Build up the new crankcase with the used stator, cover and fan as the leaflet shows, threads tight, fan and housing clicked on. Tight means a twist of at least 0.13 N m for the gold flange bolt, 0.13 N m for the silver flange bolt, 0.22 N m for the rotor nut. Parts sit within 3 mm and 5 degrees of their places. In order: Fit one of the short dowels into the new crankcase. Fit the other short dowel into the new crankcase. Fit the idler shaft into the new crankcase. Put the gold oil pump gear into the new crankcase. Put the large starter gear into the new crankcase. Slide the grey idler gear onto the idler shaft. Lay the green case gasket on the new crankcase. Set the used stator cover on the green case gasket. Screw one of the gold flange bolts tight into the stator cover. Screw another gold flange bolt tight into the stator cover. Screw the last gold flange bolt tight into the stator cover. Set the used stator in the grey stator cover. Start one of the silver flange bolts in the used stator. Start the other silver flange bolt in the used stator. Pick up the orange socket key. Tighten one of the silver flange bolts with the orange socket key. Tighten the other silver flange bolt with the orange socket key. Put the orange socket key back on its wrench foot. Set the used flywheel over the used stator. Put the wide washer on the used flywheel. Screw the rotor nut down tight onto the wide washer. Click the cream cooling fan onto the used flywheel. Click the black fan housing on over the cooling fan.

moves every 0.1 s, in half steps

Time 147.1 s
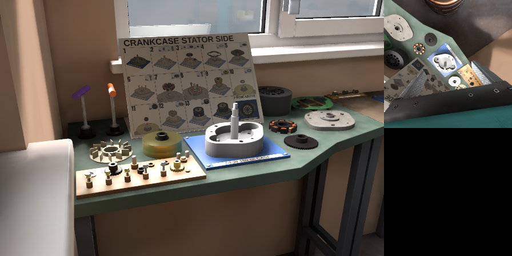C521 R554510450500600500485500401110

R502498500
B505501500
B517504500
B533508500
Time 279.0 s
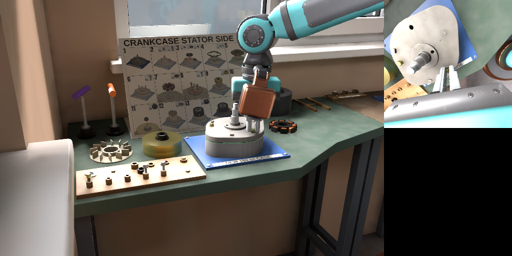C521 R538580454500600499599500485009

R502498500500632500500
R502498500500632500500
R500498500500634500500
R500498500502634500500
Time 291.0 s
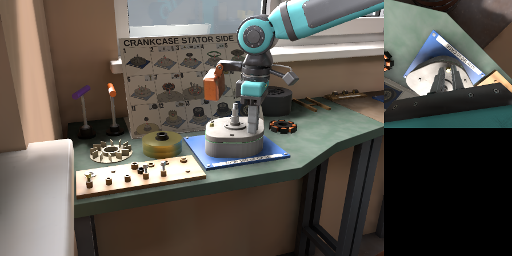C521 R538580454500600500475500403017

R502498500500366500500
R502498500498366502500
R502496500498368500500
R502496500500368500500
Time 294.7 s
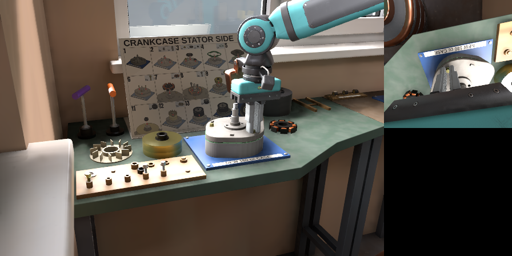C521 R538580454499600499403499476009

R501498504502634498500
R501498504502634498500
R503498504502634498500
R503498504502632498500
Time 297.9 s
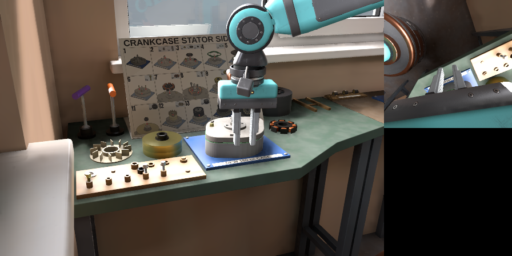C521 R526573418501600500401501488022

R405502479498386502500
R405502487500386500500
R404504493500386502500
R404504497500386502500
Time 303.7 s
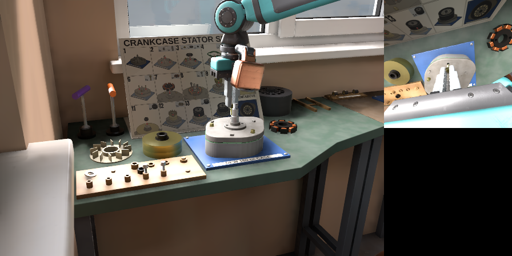C521 R528572481500600500595500531009

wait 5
R501498496
hold
hold
hold
R500508498
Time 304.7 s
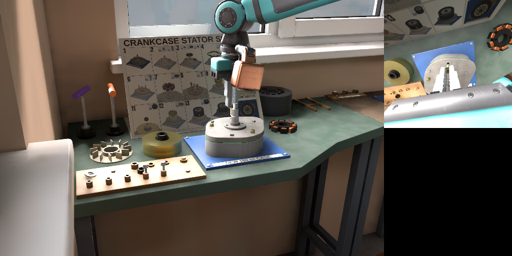C521 R528572481500600500595500530009

R500520498
R500530498
R502532498
R502528498
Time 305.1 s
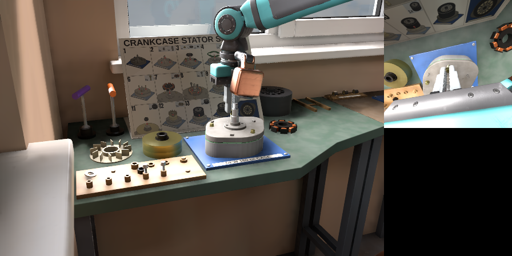C521 R527577481500600500595500530009

R502522498
R502512498
hold
hold
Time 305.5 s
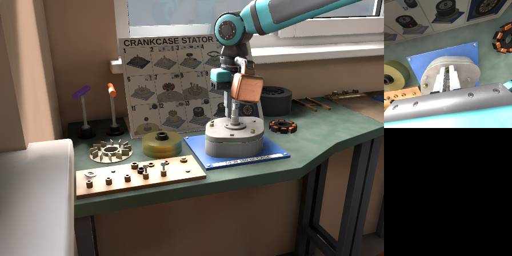C521 R528579481500600500595500530009

R500504498500524500500
R500504498500550500500
R500504498500586500500
R500504498500610500500
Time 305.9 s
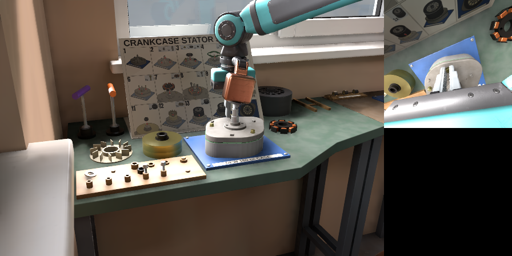C521 R528579481500600500600500505009

R500504498500626500500
R500504498500632502500
R500504498500632502500
R500504498500632502500
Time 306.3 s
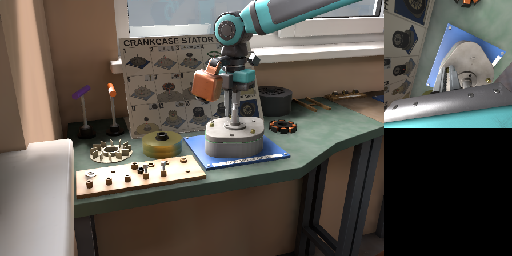C521 R528580480501600499573499432009

R500504498502632500500
R500502498502634500500
R500502498502634500500
R498502498502634502500
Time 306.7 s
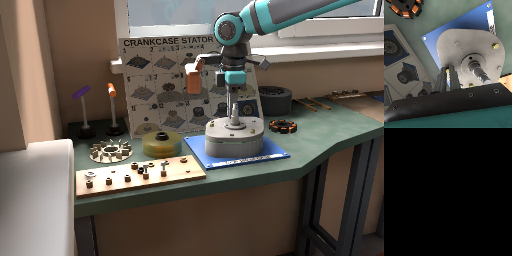C521 R528580480501600499500499400009

R498502498502634502500
R498502498502634502500
R498502500502632500500
R500502500500632500500
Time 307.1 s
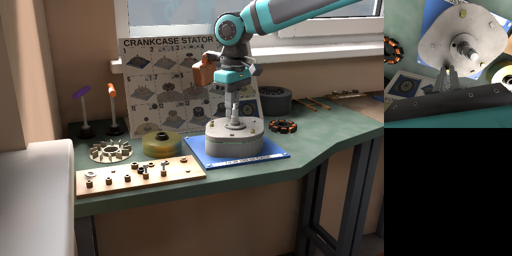C521 R528580480500600499427500432009

R500502500502632500500
R500502500502634500500
R500502500502634500500
R500502500502634500500
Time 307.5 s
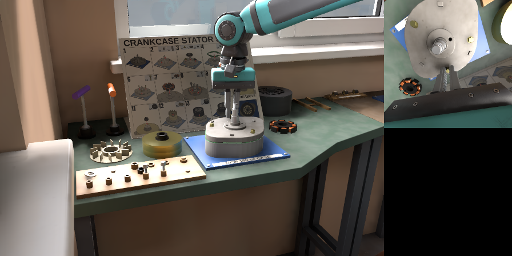C521 R528580480500600499400500508009

R500502500502632500500
R500502500500632500500
R500502500500634500500
R500502500500634500500
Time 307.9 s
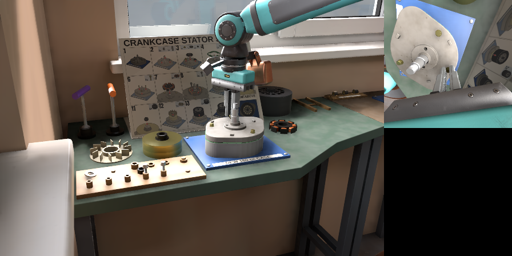C521 R528580480500600500438500578009

R500502500500634500500
R500502500500628500500
R502502500500610500500
R502502500500584500500
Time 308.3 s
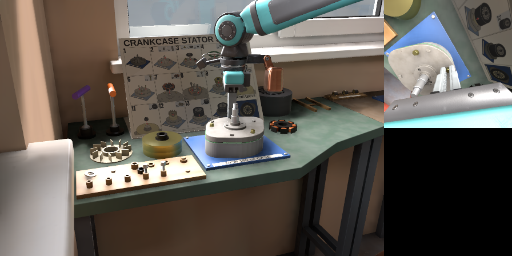C521 R527580480500600500511500599009

R502502500500550500500
hold
hold
R502502498500502500500
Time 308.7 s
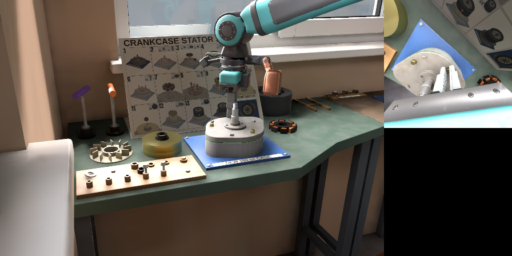C521 R527580480500600500532500595009

hold
hold
R502502498500500500510
R502502498500500500508
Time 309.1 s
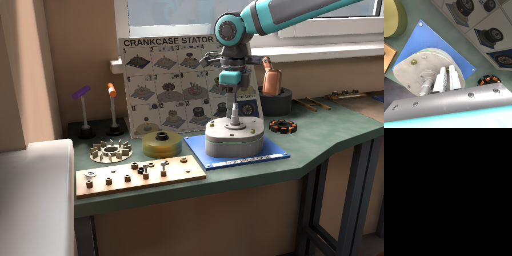C521 R528580480500600500533500594018

hold
hold
R502494500500496500500
R502496500500472500500
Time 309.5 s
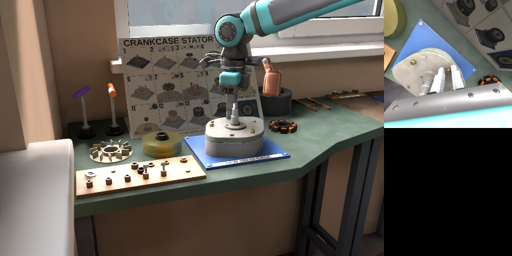C521 R528580480500600500531500595017

R500496500500442500500
R502498498500408500500
R502496498500384500500
R502498498500372500500
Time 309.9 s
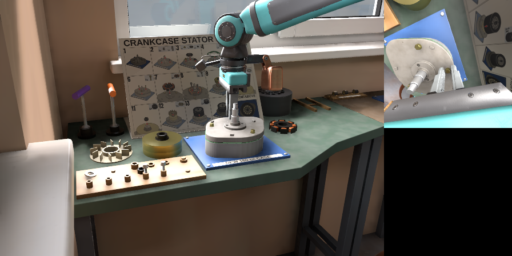C521 R527580480500600499474501597017

R502496498500368500500
R502498498500366500500
R502496498500366502500
R502498498500366502500
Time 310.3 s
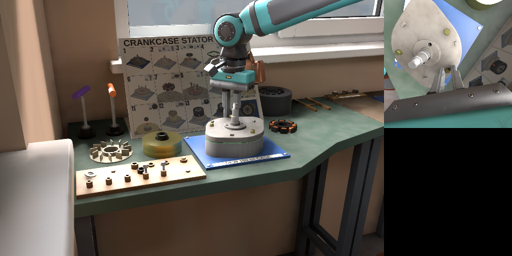C521 R527580480500600499411501546017

R502498498500366502500
R502498498502366502500
R502496500500366502500
R502496498500368502500
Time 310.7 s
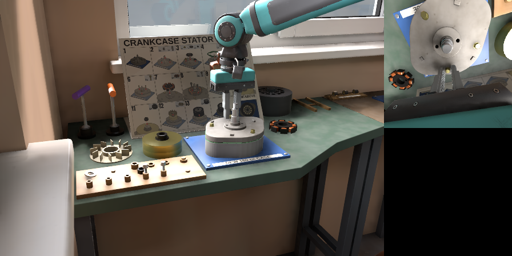C521 R527580480500600499406500465017

R502496500500368500500
R502498498500366500500
R502498498500366502500
R502498498500366502500
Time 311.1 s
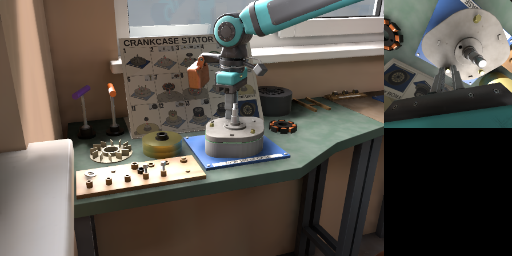C521 R527580480500600500463500407017

R502496498500366502500
R502496500500366500500
R500498500500368500500
R500498500500368500500
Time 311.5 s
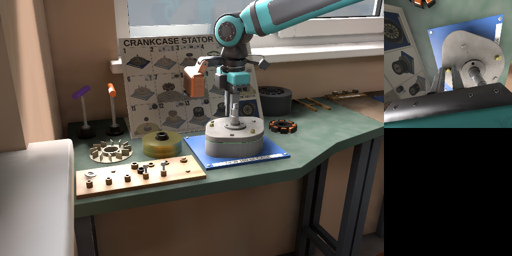C521 R527580481500600500544500410017

R502498498498366500500
R502496498498366500500
R502498498500370500500
R502498498500384500500
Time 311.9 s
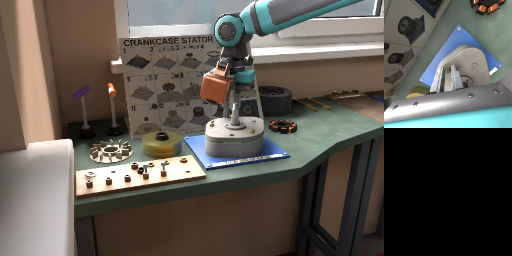C521 R527580480500600500596500471017

R502498498500404500500
R502496498500426500500
R502494500500446500500
R502494500500468500500
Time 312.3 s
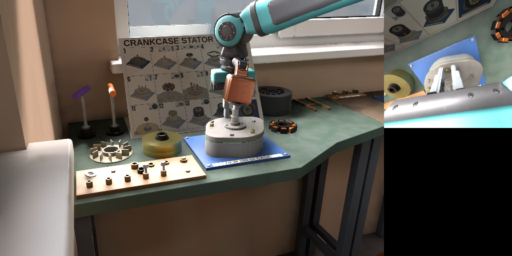C521 R528580480500600500599500516017

hold
R502498498
R502498498500500500483
hold
